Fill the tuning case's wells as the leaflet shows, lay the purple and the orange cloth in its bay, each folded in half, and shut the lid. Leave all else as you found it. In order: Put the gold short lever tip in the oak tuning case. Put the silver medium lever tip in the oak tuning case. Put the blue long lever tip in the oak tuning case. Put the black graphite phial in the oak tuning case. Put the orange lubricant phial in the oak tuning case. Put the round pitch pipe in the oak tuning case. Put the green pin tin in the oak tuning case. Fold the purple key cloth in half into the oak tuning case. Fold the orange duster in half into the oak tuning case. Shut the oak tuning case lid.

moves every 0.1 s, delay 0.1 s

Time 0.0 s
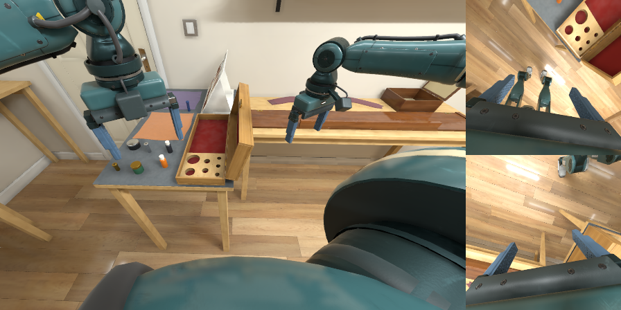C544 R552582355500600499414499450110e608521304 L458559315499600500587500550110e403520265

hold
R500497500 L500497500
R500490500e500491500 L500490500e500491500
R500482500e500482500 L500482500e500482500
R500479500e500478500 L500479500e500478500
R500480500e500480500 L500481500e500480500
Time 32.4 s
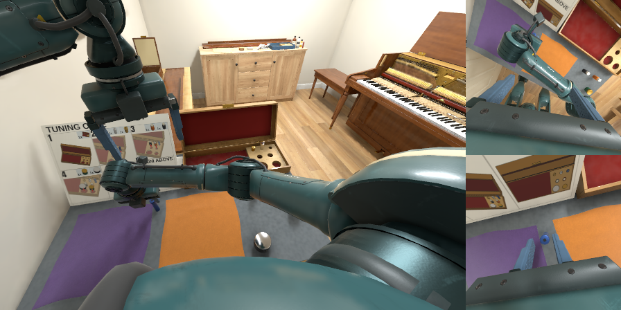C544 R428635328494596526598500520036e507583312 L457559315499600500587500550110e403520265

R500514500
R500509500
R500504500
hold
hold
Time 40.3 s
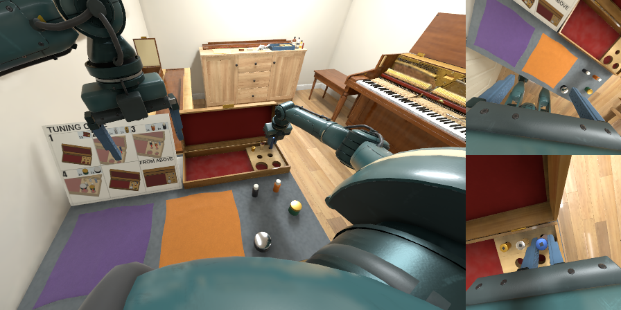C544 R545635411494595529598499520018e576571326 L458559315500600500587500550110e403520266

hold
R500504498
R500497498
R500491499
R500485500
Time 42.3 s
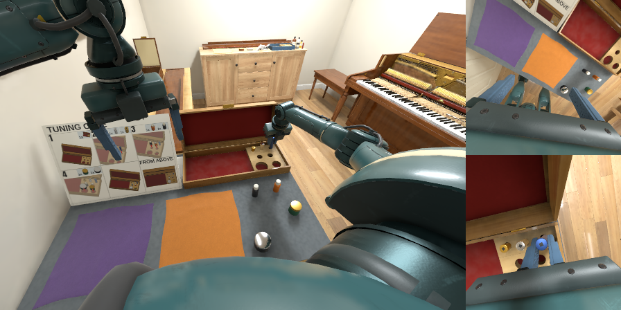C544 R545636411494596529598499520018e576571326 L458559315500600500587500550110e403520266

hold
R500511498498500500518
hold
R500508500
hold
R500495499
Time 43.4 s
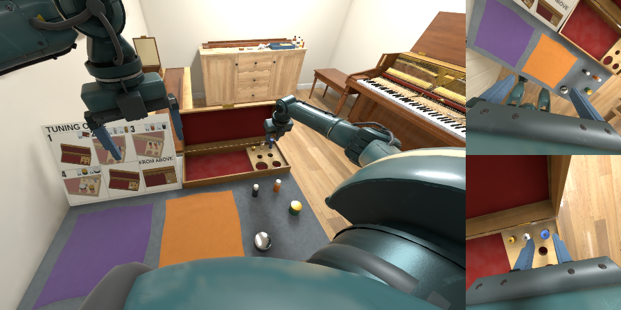C544 R542628402495596528598499520036e585567322 L457559315500600500587500550110e403520265

R480500451
R480501450499500501500
R481501449
R481502449
R480502450
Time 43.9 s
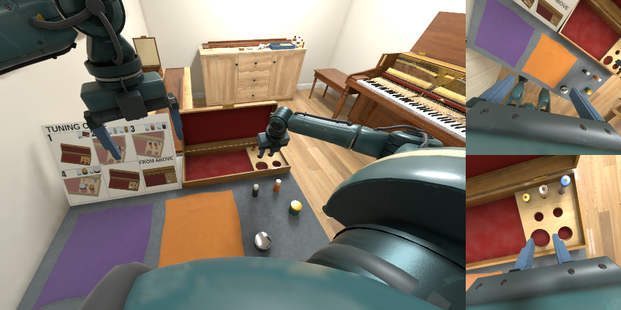C544 R532627375494596527598500520036e595565316 L457559315499600500587500550110e403520265

R480501451
R481501451
R481502452
R483504456
R489507473
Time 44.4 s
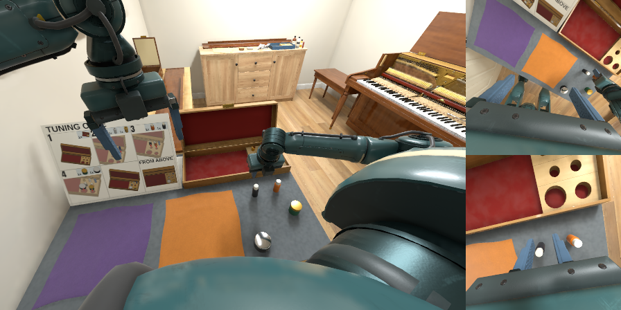C544 R521628348495596527598500520036e596567314 L457559315499600500587501550110e403520265

R496509491
R499507499
hold
R500500500
hold
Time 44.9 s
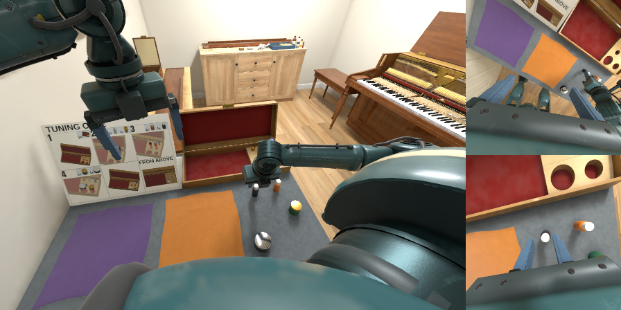C544 R520631344495596527598500520036e595569314 L457559315499600500587500550110e403520265

R501501500
R502509502
R503518503
R502523501
R501524499
R500518500
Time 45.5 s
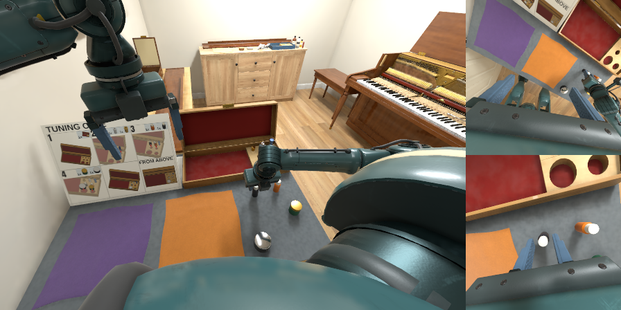C544 R520639344495596527598500520036e595572312 L457559315499600500587500550110e403520265

R500511500
R500505500
hold
hold
R500500500500501500481
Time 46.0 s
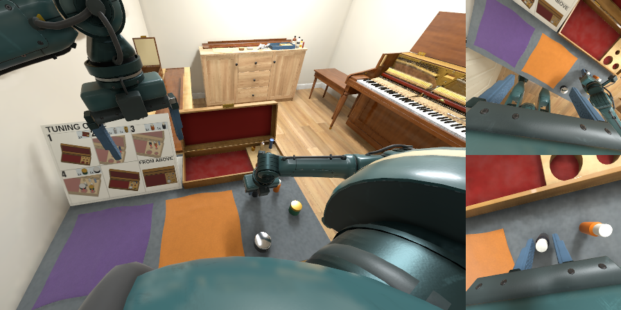C544 R520643344495596527598500520036e594573312 L457559315499600500587500550110e403520265

hold
hold
hold
R500497500
R500480500
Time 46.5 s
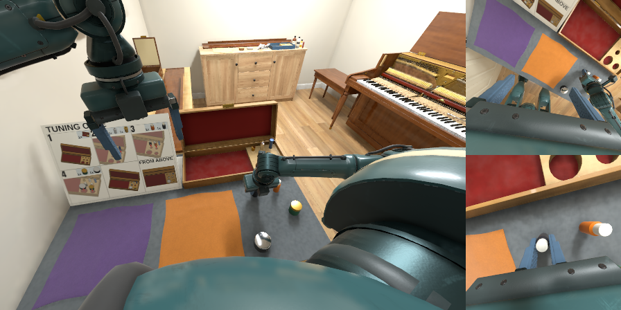C544 R520643344495596527598500519023e594573312 L457559315499600500587500550110e403520265

R500461502501500501493
R501455508500500500504
R503459516
R506473532500500500500
R509487545
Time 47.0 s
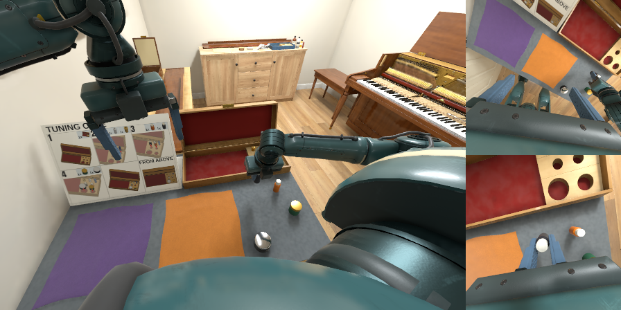C544 R522623352495596527598500520023e597565315 L457559315499600500587500550110e403520265

R510496550
R510500551
R510501552
R510502551
R510504550
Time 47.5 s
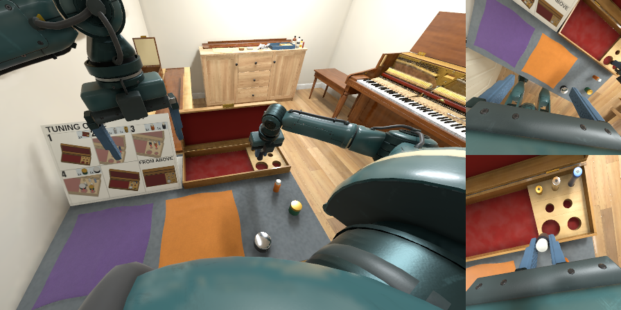C544 R527622377494596527598501520023e592566318 L457559315499600500587501550110e403520265

R509508545
R505518529
R502527512501500499500
R501523502
R500514500
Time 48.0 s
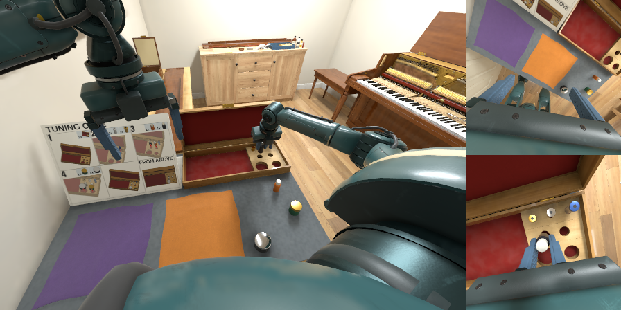C544 R530631393494596527598500520023e582571322 L457559315499600500587501550110e403520265

R500507499
hold
hold
hold
R499504500
R499509500
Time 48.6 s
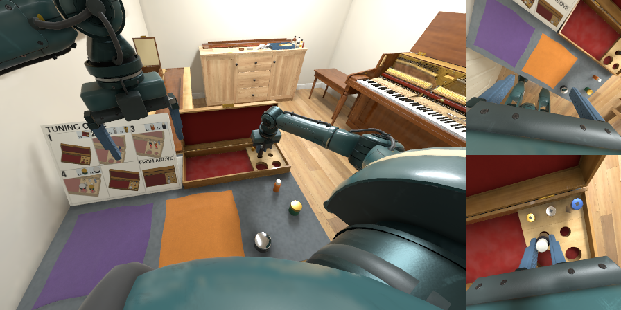C544 R530634393494596527598500520023e582572322 L457559315499600500587500550110e403520265

R499512499
R500512500
R501513500
R500514499
R500509500
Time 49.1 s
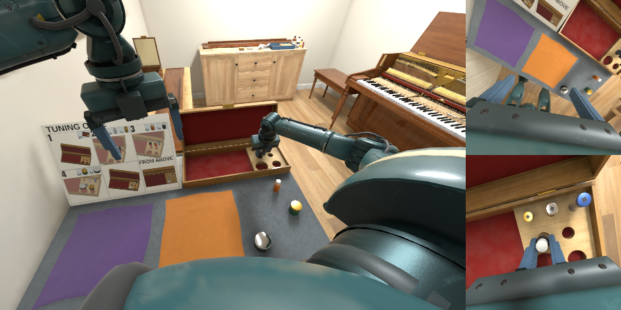C544 R530641393494596527598500520023e580574322 L457559315499600500587501550110e403520265

hold
hold
hold
R500501500500500500519
hold
R500501500
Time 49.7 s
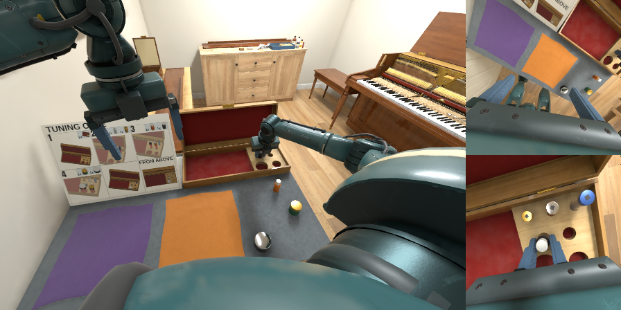C544 R530641393494596528598500519030e580574322 L457559315499600500587500550110e403520265

hold
hold
hold
R500490500
R500471499
R503463490
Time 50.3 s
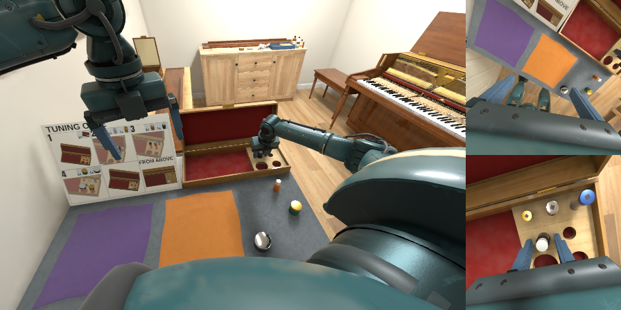C544 R530638393494596528598500520042e582572322 L457559315499600500587501550110e403520265

R507471473
R512484459499500500500
R514494452
R514500448
R514502447
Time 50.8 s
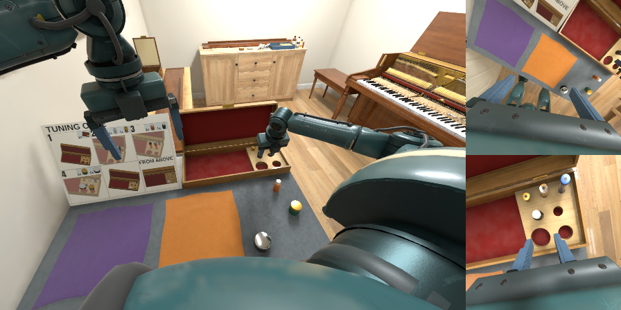C544 R535627374495596528598500520042e599562313 L457559315500600500587500550110e403520265

R514502448
R514503448
R511505460
R506509480
R502509495
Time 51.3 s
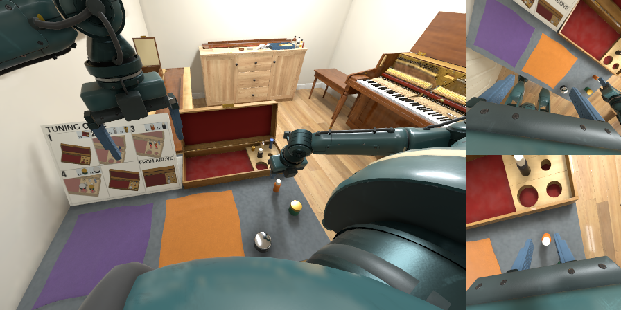C544 R542629350495596528598500519042e609550306 L457559315500600500587500550110e403520265

R500505500
hold
hold
hold
R501510501500499500500
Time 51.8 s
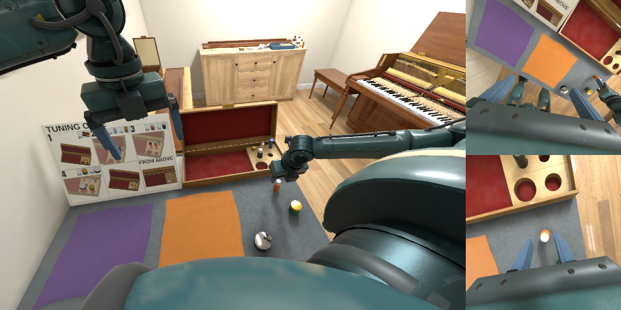C544 R542631349495596527598500519042e609551306 L457559315499600500587500550110e403520265

R501520501
R501525500
R501523500
R500518500
R500511500
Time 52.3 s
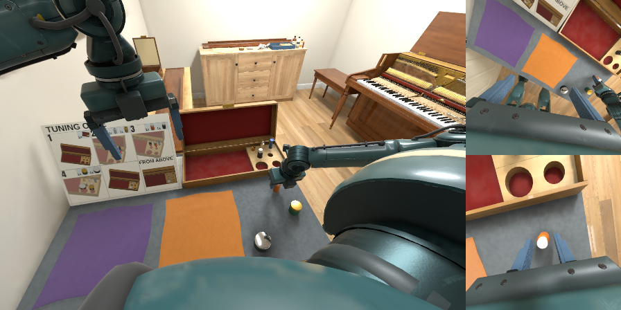C544 R542642350494596527598500520042e607557307 L457559315499600500587500550110e403520265

R499505500
hold
hold
hold
R500500500500500500475
hold
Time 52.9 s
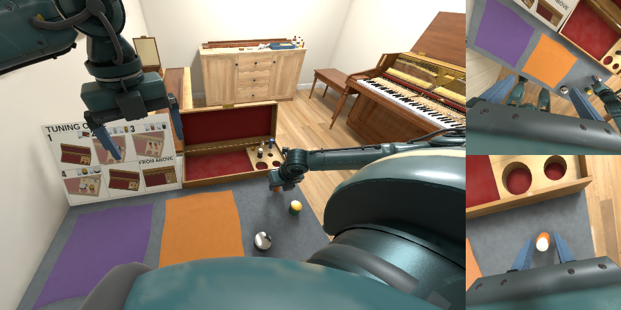C544 R542643350494596527598500520039e606558307 L457559315499600500587500550110e403520265

hold
hold
hold
hold
R500489500500500500493
R500471500500500500504
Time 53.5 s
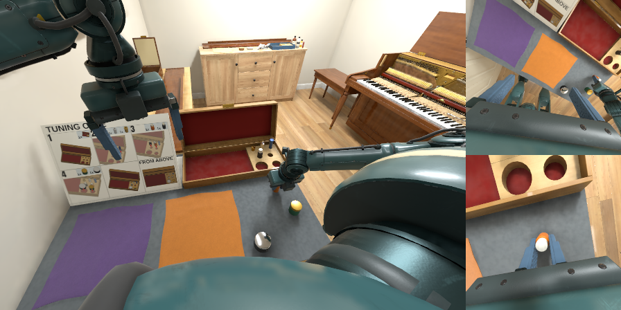C544 R542643350495596527598500520023e607557307 L457559315499600500587501550110e403520265

R501458504
R501456510
R500465522
R500480536
R500492546
